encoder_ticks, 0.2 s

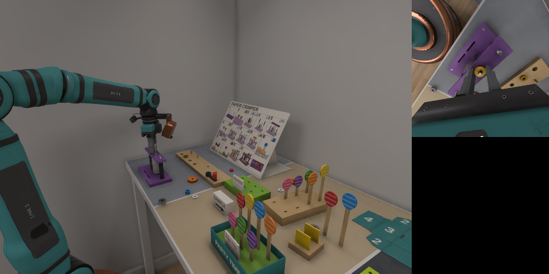R joints -13 -11 115 0 76 68, 523 109 918, 0 -1 -100, 82 58 -1, 25. Base. Camera -48 -721 1281, 71 63 -31, 66 -75 -4
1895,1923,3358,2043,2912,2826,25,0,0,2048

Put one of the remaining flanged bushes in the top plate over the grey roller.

1895,1923,3358,2043,2913,2826,40,0,0,2048
